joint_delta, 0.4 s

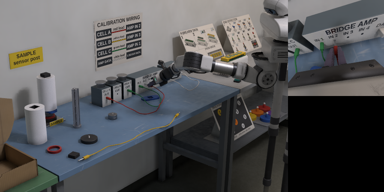R joints -10 105 112 99 -42 -39 97, 801 -415 908, 62 -52 -59, -65 -76 0, 12. Torso joints 616. Base. Camera 767 2127 1759, 3 -94 -34, -100 -3 0

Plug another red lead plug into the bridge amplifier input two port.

R504499501493497502503488 B500500500
